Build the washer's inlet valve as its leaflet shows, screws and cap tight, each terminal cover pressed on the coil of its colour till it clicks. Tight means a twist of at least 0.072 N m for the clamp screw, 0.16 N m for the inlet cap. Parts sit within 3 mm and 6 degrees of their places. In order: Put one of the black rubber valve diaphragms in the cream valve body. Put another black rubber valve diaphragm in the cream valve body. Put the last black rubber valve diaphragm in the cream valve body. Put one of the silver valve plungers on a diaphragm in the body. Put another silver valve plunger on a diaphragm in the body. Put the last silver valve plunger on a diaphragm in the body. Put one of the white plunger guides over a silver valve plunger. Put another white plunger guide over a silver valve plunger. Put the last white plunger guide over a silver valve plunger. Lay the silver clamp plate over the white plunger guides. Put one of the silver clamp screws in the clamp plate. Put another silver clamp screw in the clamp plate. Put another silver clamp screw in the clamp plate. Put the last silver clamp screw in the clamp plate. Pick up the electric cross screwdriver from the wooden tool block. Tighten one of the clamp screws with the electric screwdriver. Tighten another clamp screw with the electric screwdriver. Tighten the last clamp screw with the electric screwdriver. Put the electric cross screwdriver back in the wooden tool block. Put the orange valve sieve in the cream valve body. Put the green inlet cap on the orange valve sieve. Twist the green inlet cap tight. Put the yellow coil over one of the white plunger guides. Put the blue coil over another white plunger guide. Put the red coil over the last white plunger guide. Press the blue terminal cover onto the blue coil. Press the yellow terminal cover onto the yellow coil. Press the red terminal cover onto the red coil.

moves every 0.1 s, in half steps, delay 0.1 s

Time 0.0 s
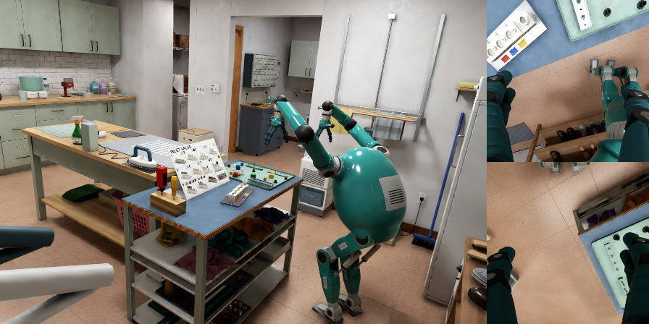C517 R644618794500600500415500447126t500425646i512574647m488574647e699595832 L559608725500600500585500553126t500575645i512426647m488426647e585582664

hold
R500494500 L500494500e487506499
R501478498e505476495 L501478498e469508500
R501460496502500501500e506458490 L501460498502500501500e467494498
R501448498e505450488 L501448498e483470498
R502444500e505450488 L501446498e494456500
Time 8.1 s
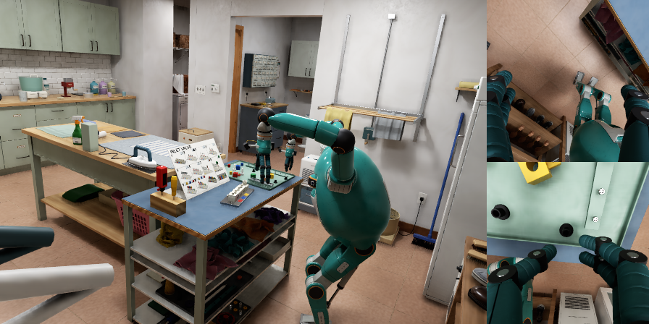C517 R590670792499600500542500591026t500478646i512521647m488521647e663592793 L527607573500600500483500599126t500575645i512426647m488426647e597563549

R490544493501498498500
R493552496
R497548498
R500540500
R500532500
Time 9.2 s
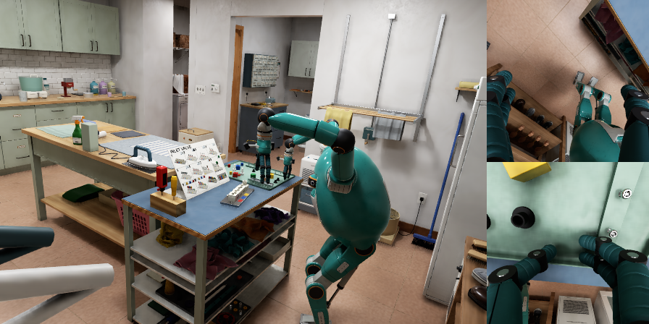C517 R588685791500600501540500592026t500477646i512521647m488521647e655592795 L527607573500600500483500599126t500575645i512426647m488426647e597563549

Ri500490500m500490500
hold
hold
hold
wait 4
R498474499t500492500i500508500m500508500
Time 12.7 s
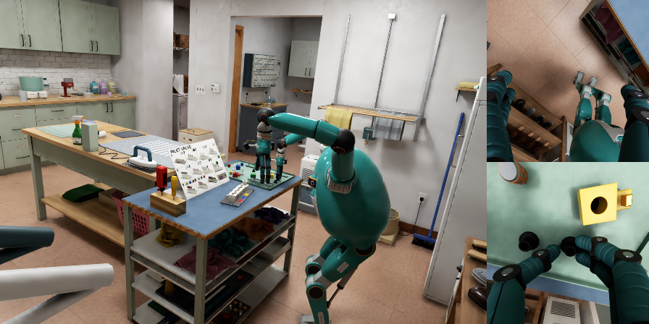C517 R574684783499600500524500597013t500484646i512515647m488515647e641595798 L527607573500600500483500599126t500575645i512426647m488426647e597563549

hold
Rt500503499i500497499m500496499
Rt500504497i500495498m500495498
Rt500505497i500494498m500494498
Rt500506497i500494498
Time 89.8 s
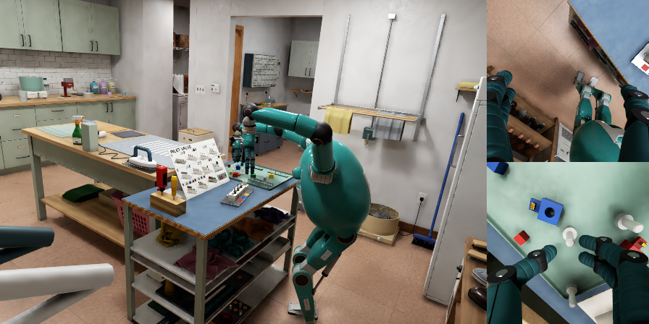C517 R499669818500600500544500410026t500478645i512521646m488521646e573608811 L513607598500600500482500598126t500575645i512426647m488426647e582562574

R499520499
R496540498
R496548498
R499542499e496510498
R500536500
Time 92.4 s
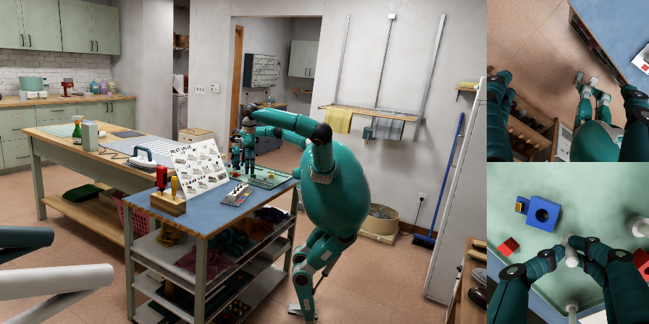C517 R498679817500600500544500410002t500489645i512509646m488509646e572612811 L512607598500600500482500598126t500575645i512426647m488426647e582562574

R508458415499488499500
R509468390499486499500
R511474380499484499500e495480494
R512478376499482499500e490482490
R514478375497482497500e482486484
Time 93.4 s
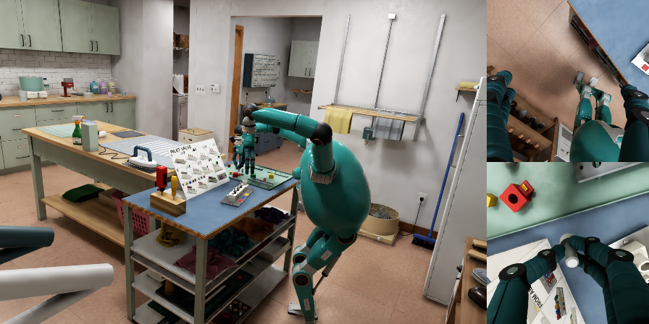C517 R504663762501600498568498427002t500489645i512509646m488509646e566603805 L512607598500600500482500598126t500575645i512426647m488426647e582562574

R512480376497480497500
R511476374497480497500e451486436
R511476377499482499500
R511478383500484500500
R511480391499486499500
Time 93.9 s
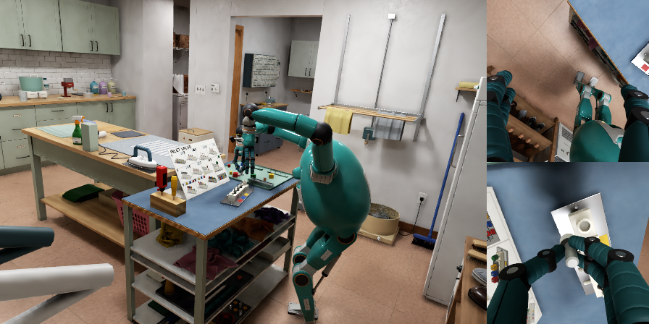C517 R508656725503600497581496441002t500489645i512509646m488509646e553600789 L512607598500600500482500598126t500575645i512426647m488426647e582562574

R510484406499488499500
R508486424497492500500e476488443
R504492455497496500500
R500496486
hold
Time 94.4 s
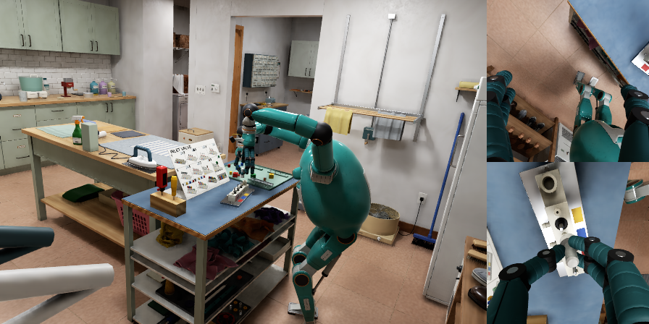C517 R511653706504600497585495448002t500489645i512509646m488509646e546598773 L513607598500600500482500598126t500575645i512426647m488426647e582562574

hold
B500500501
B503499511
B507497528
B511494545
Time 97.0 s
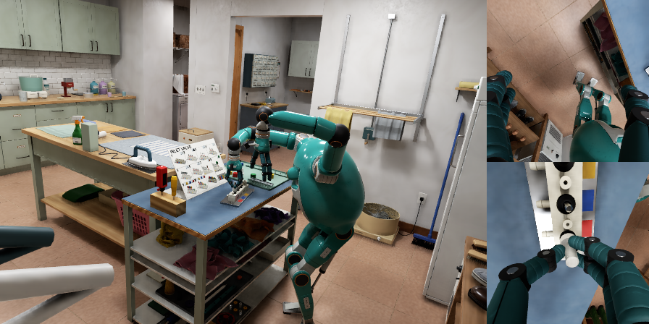C517 R501666686507600495594492467002t500489645i512509646m488509646e521606760 L526607580500600500462500593126t500575645i512426647m488426647e599562572

R500502500496500505500
R501506502490500511500
R502508503490500511500
R501508502494500506500
R500510500
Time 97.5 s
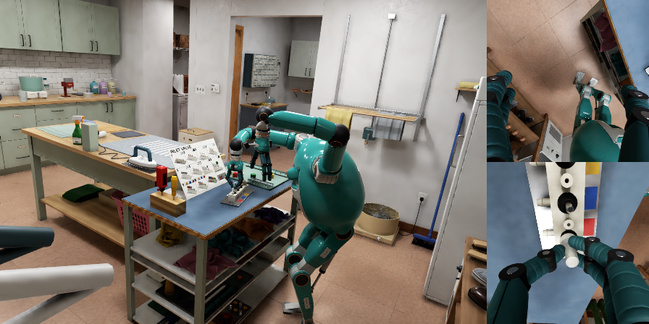C517 R501667686501599490594495467002t500489645i512509646m488509646e522607764 L526607580500600500462500593126t500575645i512426647m488426647e599562572

R500512500
R500512500
R500508500
R500506500
hold
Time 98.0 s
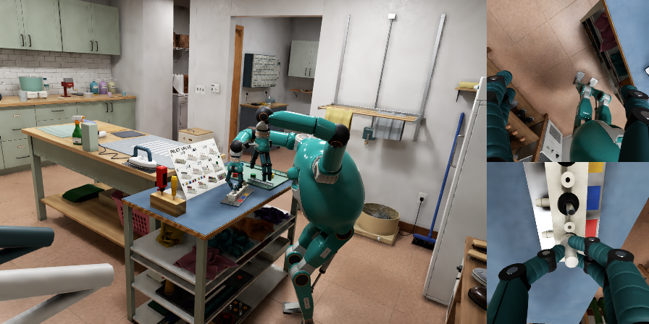C517 R501670686501599489594496467002t500489645i512508646m488508646e522609764 L526607580500600500462500593126t500575645i512426647m488426647e599562572

hold
hold
Rt500489500i500499500m500512500
Rt500483499m500510498
Rt500483499m500510498
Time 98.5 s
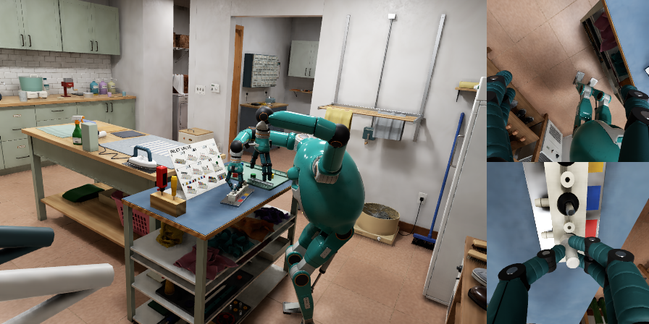C517 R501670686501599489594496467004t500488644i512508646m488510646e522609764 L526607580500600500462500593126t500575645i512426647m488426647e599562572

Rt500497500i500501500m500514499
Rt500506501m500512501
Rt500508501m500508502
Rt500506500
Rt500503500i500499500m500500501
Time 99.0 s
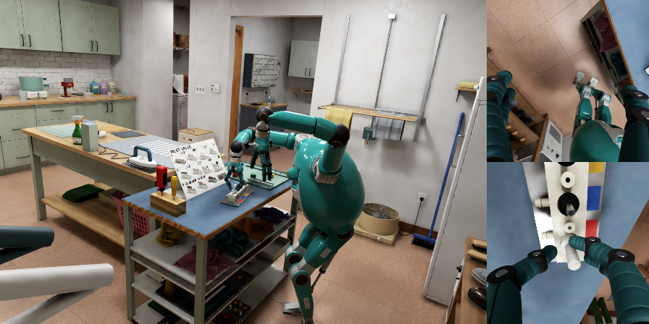C517 R501670686501599489594496467022t500480645i512509646m488528646e522609764 L526607580500600500462500593126t500575645i512426647m488426647e599562572

hold
Ri500498500
Ri500497500
hold
R500498500e500492500
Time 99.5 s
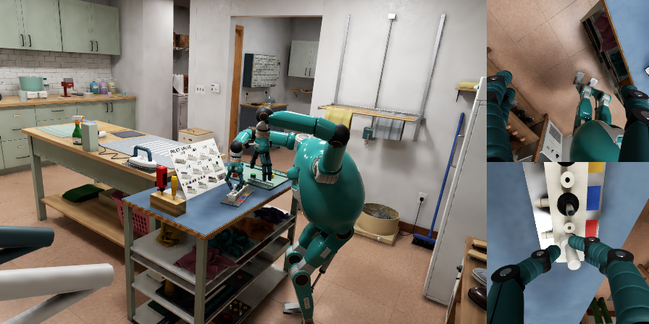C517 R501670686501599489594496467018t500483645i512508646m488528647e522609764 L526607580500600500462500593126t500575645i512426647m488426647e599562572

R500478500e502478499
R498456497i500500499
R493450476504500500500i500502500
R488466453512500500500t500499500m500501500
R484480439514500501500i500502501
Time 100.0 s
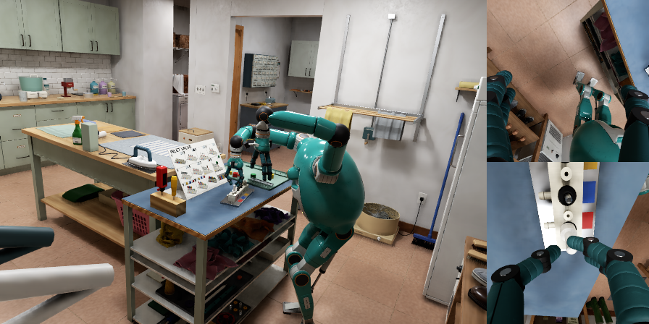C517 R500662683501600491594496467018t500483645i512508646m488528647e522604762 L526607580500600500462500593126t500575645i512426647m488426647e599562572

R485494441513500502500t500499501
R490500464508500502500
Ri500501500
R500500500
hold
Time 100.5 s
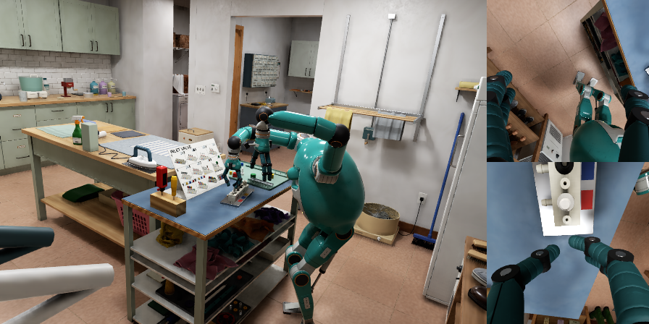C517 R498660673500600500594500467020t500481646i512509646m488529647e521602745 L526607580500600500462500593126t500575645i512426647m488426647e599562572

R500498504t500496500i500512500m500492500
R505490535500506500500
R508484570500512500500
R513490602499518498500e513486602
R517502621499524498500e522490618
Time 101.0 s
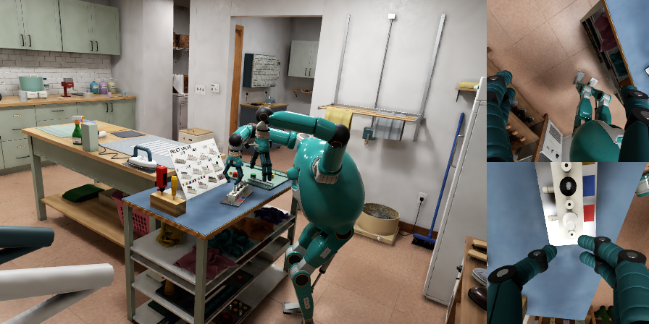C517 R499658683500600499592500461026t500478646i512520646m488522647e521601753 L526607580500600500462500593126t500575645i512426647m488426647e599562572

R517506628500526500500e531494617
R516506626502528499500e541496613
R516506626502528499500e550496610
R519508627501530497500e559496605
R519508627501530497500
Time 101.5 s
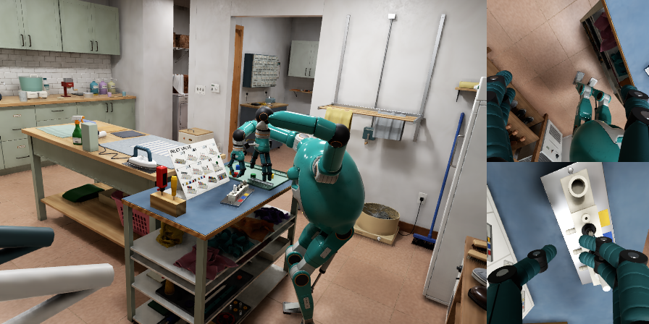C517 R503660718499600499580500439026t500477646i512521646m488521647e531599784 L526607580500600500462500593126t500575645i512426647m488426647e599562572

R517506628502530499500
R517506628500532500500
R517506628500532500500
R516506626502530499500
R516506626502530499500
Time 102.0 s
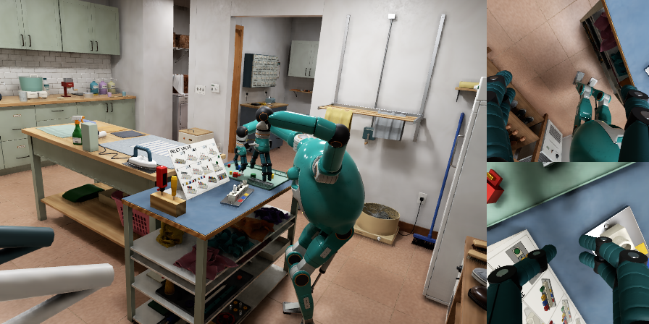C517 R507662752499600499559500419026t500477646i512521646m488521647e552598810 L526607580500600500462500593126t500575645i512426647m488426647e599562572

R516506626502528499500
R518506625500526500500
R517506616500524500500
R515508606502522499500
R512512589502516499500
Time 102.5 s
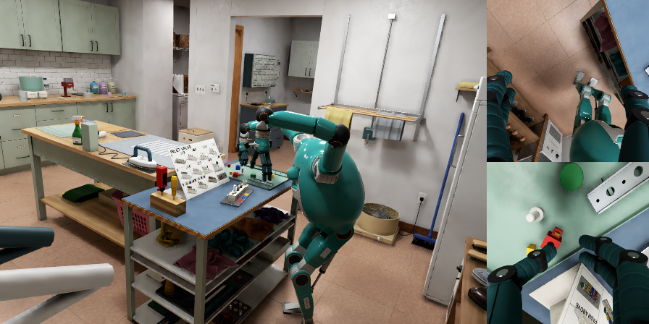C517 R511663785500600499537499407026t500477646i512521646m488521647e575596821 L526607580500600500462500593126t500575645i512426647m488426647e599562572

R509518572500512500500
R505528546501510502500
R502532522
R500522507502502499500
R501508502
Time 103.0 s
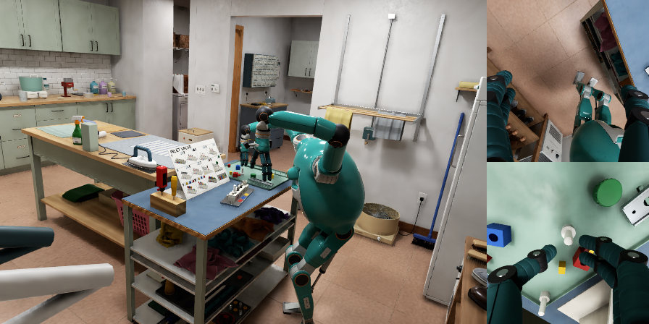C517 R513669799500600500528500404026t500477646i512521646m488521647e582595823 L526607580500600500462500593126t500575645i512426647m488426647e599562572

hold
hold
R498518501
R496536500501502502500
R497544499
R500540500
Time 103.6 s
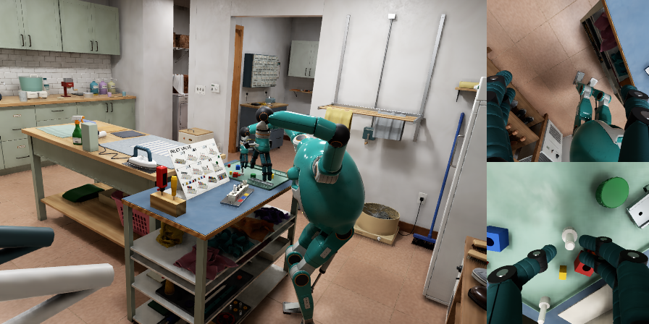C517 R512674799500600500527500404026t500477646i512521646m488521647e581596823 L526607580500600500462500593126t500575645i512426647m488426647e599562572

R500532500
R500524500
R500514500
hold
R500500500
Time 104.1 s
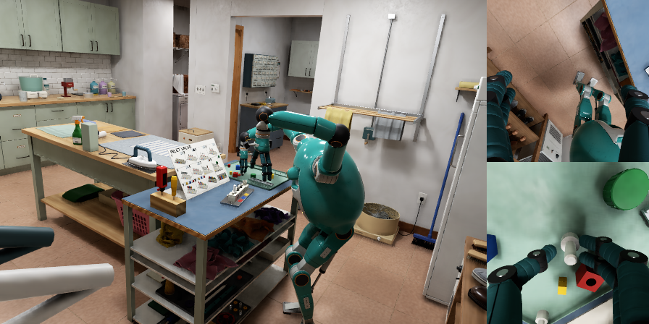C517 R512681799499600500527500404026t500477646i512521646m488521647e579598823 L526607580500600500462500593126t500575645i512426647m488426647e599562572

hold
Rt500509500i500490500m500490500
Rt500512500i500488500m500488500
Ri500490500
Rm500495500
hold
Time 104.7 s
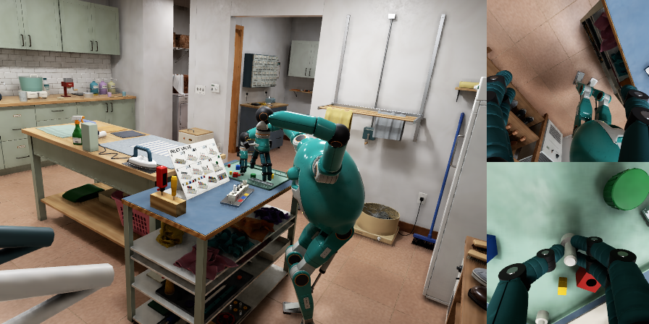C517 R512681799499600500527500404006t500488646i512511647m488511647e579598823 L526607580500600500462500593126t500575645i512426647m488426647e599562572

Rt500502500i500498500
Rt500503499i500497499m500498499
Rt500504498m500497499
Rt500505498i500496499
Rt500504498m500496499
Rt500504498m500496498
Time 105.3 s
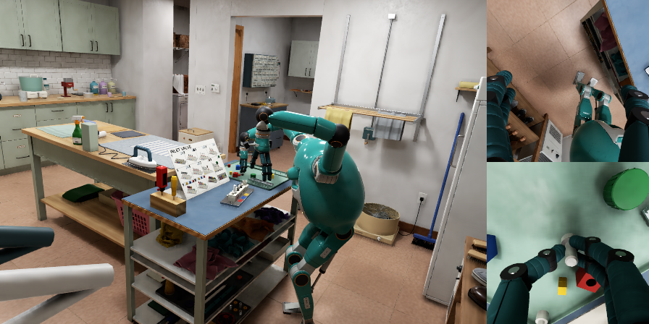C517 R512681799499600500527500404003t500489645i512510647m488510647e579598823 L526607580500600500462500593126t500575645i512426647m488426647e599562572

hold
hold
R500474496500498500500
R499450487500496500500
R496446451498488501500
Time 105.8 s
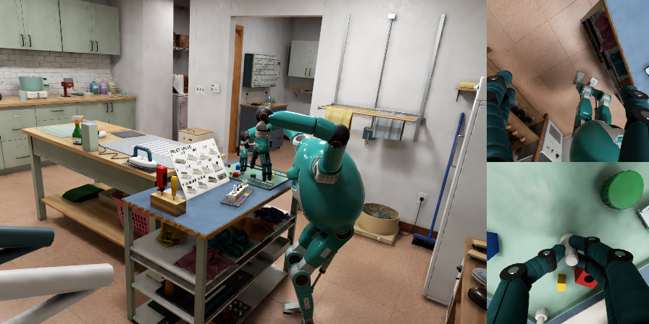C517 R512678798499600500528500404002t500489645i512509647m488509646e579598823 L526607580500600500462500593126t500575645i512426647m488426647e599562572

R492456414497478499500e470494490
R490464387499472498500e447498483
R488470376499468498500e435506478
R490476375498466497500e426508470
R490474375496464498500
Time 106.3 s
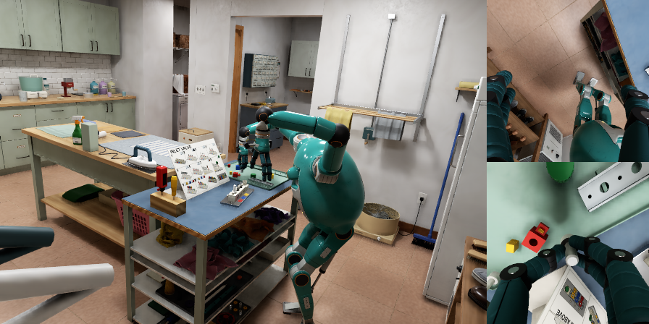C517 R510667772500600499550499413002t500489645i512509647m488509646e570597820 L526607580500600500462500593126t500575645i512426647m488426647e599562572

R489472374497464499500
R489472374497464499500
R490474375499462498500e416498434
R490474375499462498500e415498423
R489472374497464499500e421494412
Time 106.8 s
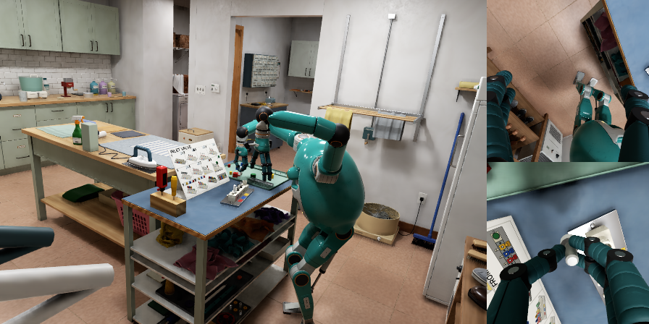C517 R508660738502600498576497435002t500489645i512509647m488509646e548598806 L526606580500600500462500593126t500575645i512426647m488426647e599562572

R491476377498466497500e427496406
R490472384497470499500
R493482396499474498500
R492482409498478501500
R494494424498482501500
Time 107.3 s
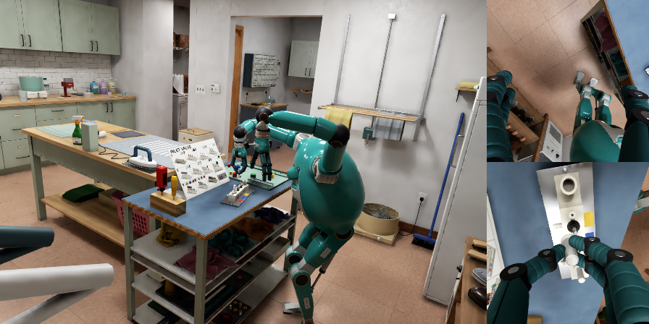C517 R506653707504600498591495459002t500489645i512509647m488509646e530597782 L526607580500600500462500593126t500575645i512426647m488426647e599562572

R495510449498488501500
R497522472499494498500
R500520488
R500508496500498500500
hold
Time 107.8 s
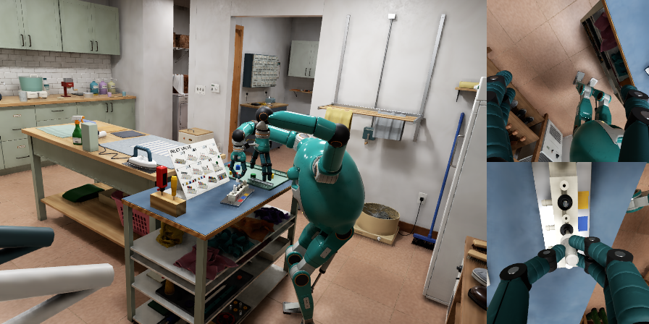C517 R505656697505600498594494466002t500489645i512509647m488509646e525599770 L526607580500600500462500593126t500575645i512426647m488426647e599562572

hold
R501522502503502505500e500498500
R501544502507502508500
R500546500506500506500
R500538500
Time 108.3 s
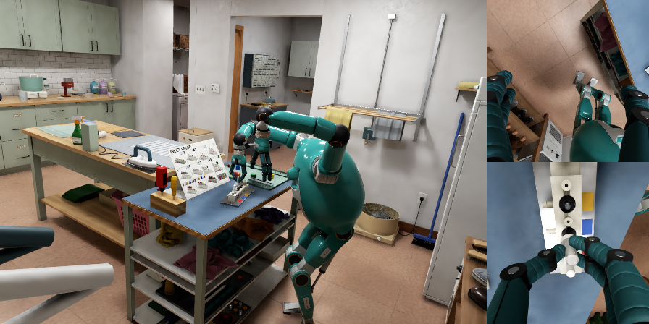C517 R505662698502600501594499466002t500489645i512509647m488509646e524600770 L526607580500600500462500593126t500575645i512426647m488426647e599562572

R500522500
hold
R500500500
hold
hold
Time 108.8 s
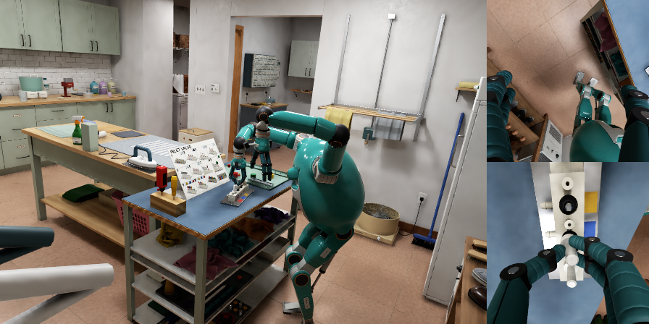C517 R505666697501600501594499467002t500489645i512509647m488509646e524602769 L526607580500600500462500593126t500575645i512426647m488426647e599562572

R500504500499500494500
R498508501498500489500
R497510499
R499510498501500497500
R500510500
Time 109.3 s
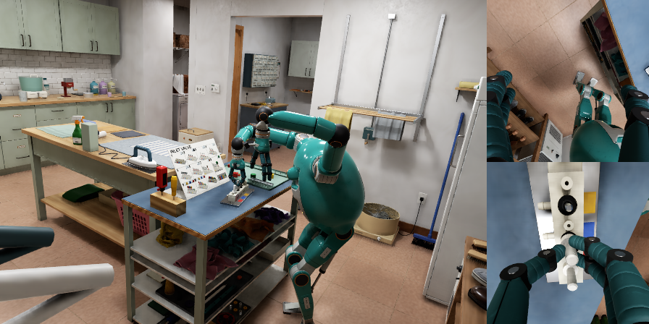C517 R505668697506600501594495467002t500489645i512509647m488509646e523604769 L526607580500600500462500593126t500575645i512426647m488426647e599562572

R500510500
R500510500
R500508500
R500504500
hold
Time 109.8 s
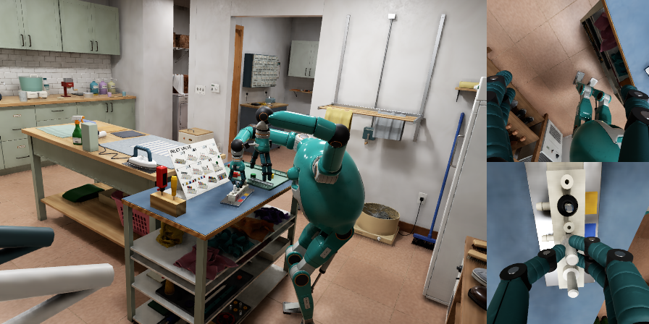C517 R505670697506600501594494466002t500489645i512509647m488509646e523605769 L526607580500600500462500593126t500575645i512426647m488426647e599562572

hold
Rt500487499i500501499m500512499
Rt500484499m500510498
Rt500484498i500502499m500510498
Rt500496500i500501500m500515500
Rt500504502m500512502
